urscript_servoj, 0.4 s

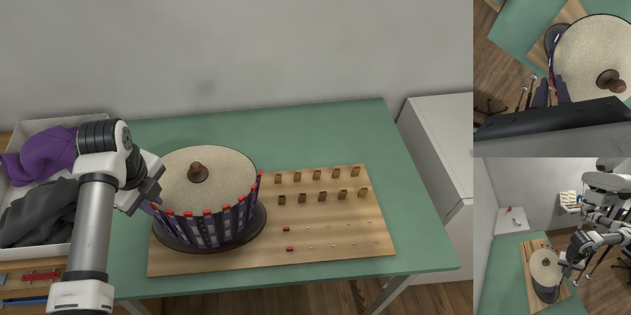R joints -93 98 82 92 78 94 123, 630 371 247, 6 -7 -100, 83 -55 9, 16. Torso joints 681. Base. Camera 258 189 868, 61 0 -79, -7 -100 -6
servoj([-1.6145, 1.7075, 1.4279, 1.6092, 1.3549, 1.6406, 2.1399])
rq_move(217)
set_torso([0.681])
set_base([0.000, 0.000, 0.0000])

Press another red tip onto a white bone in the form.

servoj([-1.6199, 1.7501, 1.3893, 1.6699, 1.3088, 1.6660, 2.0363])
rq_move(203)
set_base([0.000, 0.000, 0.0001])
